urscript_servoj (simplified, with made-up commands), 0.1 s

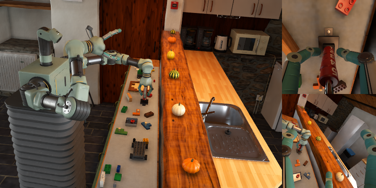R joints 98 35 -33 126 -125 80 -71, 406 -21 578, 52 85 -7, 85 -52 4, 142, tips 0 -82 147, 71 41 147, -71 41 147. L joints 87 57 -90 70 -123 104 14, 547 476 64, 0 0 -100, 83 56 0, 39, tips 0 27 146, 24 -14 146, -24 -13 146. Torso joints 440. Base. Camera 716 -1341 960, -10 89 -44, 99 14 6
right: servoj([1.7043, 0.6057, -0.5736, 2.2060, -2.1847, 1.4016, -1.2407])
right: rq_move(0)
right: set_thumb([0.000, -0.082, 0.147])
right: set_index([0.071, 0.041, 0.147])
right: set_middle([-0.071, 0.041, 0.147])
left: servoj([1.5103, 0.9937, -1.5743, 1.2147, -2.1555, 1.8181, 0.2460])
left: rq_move(185)
left: set_thumb([0.000, 0.027, 0.146])
left: set_index([0.024, -0.014, 0.146])
left: set_middle([-0.024, -0.013, 0.146])
set_torso([0.440])
set_base([0.000, 0.000, 0.0000])

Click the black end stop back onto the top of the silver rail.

right: servoj([1.7027, 0.6037, -0.5763, 2.2024, -2.1861, 1.3998, -1.2431])
left: servoj([1.4680, 0.9846, -1.5645, 1.1957, -2.1469, 1.7752, 0.2568])
left: rq_move(184)
left: set_middle([-0.024, -0.014, 0.146])
set_base([0.000, 0.000, -0.0002])
